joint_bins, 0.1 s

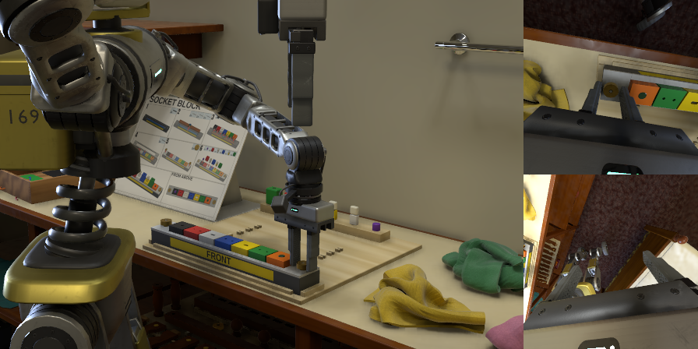R joints -3 115 32 112 -56 104 -145, 313 -345 1229, 0 0 -100, 0 -100 0, 110. L joints 55 52 -83 116 61 -80 -72, 349 196 845, 0 0 -100, -69 73 -1, 33. Torso joints 471. Base. Camera 273 -1180 1361, 0 97 -24, 100 0 0

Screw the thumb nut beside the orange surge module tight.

128 128 128 128 128 128 128 255 123 127 133 128 126 125 163 76 128 128 128 128
